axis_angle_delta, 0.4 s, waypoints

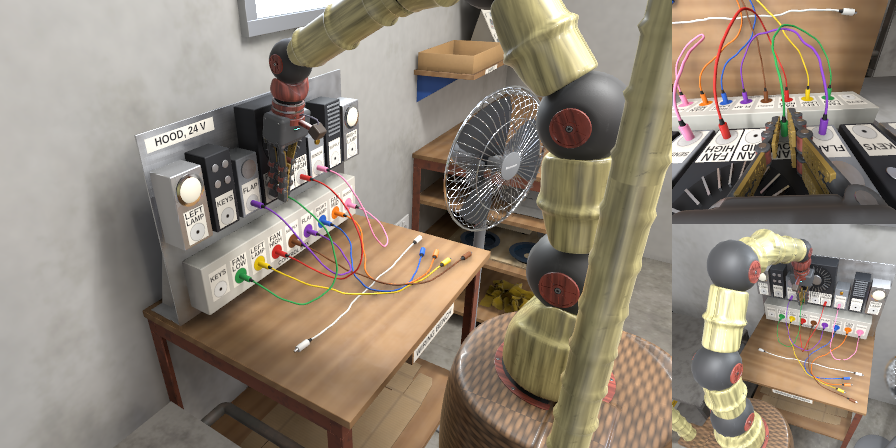R 633 -50 239, 20 0 -98, 0 100 0, 11. Camera -63 692 679, 53 -71 -47, -81 -58 -4

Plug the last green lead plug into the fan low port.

position: -0.1 0.0 -0.1; rotation: 0.14 -0.95 -0.29 1.7; gripper: 2.7
